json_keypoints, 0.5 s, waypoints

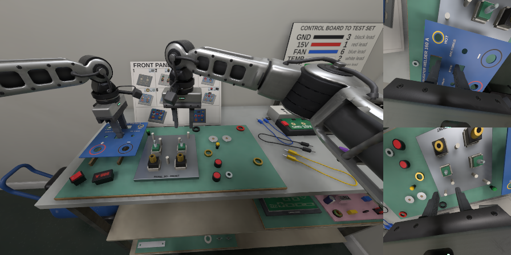R 486 8 121, 1 0 -100, 7 100 0, 40. L 496 230 89, 0 0 -100, -100 -1 0, 31. Base. Camera 127 -4 377, 80 -4 -60, -4 -100 0
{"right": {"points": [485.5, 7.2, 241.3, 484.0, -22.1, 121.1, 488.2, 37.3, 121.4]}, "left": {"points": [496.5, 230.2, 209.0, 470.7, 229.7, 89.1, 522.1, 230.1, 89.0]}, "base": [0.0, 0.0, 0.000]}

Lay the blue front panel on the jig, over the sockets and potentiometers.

{"right": {"points": [540.3, -127.7, 233.5, 534.1, -159.2, 113.5, 545.9, -95.7, 113.6]}, "left": {"points": [478.2, 101.4, 229.6, 456.9, 100.9, 109.7, 499.0, 101.2, 109.6]}}
